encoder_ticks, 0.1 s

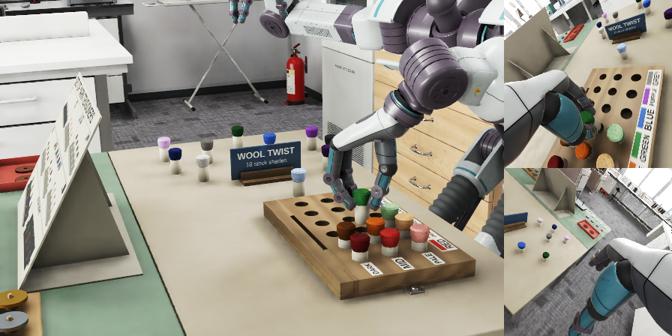R joints 110 83 -23 135 -84 103 -131, 470 -364 1157, 0 0 -100, 100 0 0, 119, tips 21 -14 152, 30 130 154, 6 130 155. L joints 121 62 -75 75 113 -75 -50, 825 441 936, 0 -1 -100, -48 88 -1, 15, tips 22 -39 153, 34 -75 154, 9 -75 154. Torso joints 289. Base. Camera 1621 1328 1366, -52 -80 -30, -83 55 -4
3296,2997,1783,3584,1093,3225,558,119,21,-14,152,30,130,154,6,130,155,3427,2748,1192,2902,3337,1193,1482,15,22,-39,153,34,-75,154,9,-75,154,289,0,0,2048

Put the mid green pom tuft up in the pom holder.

3296,2997,1783,3584,1093,3226,558,119,21,-14,152,30,130,154,6,130,155,3417,2749,1193,2902,3336,1201,1476,1,23,-48,151,33,-71,153,9,-70,153,289,0,0,2048
